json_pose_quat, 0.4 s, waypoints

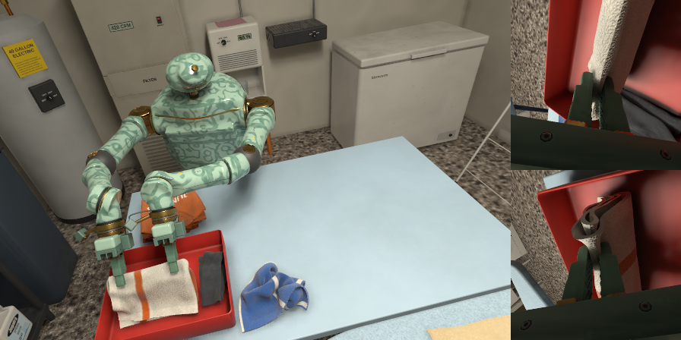R 799 -86 919, 55 15 -82, -79 -21 -57, 9. L 760 44 920, 56 14 -82, -79 -21 -58, 9. Base. Camera 1241 381 1584, -79 -14 -60, -8 99 -12
{"right": {"position": [0.799, -0.086, 0.919], "rotation": [0.237, -0.756, 0.582, -0.183], "gripper": 0.009}, "left": {"position": [0.760, 0.044, 0.920], "rotation": [0.238, -0.755, 0.582, -0.186], "gripper": 0.009}, "base": [0.000, 0.000, 0.000]}

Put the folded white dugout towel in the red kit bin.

{"right": {"position": [0.760, -0.097, 0.885], "rotation": [0.157, -0.777, 0.597, -0.122], "gripper": 0.005}, "left": {"position": [0.720, 0.035, 0.885], "rotation": [0.160, -0.777, 0.596, -0.124], "gripper": 0.005}}
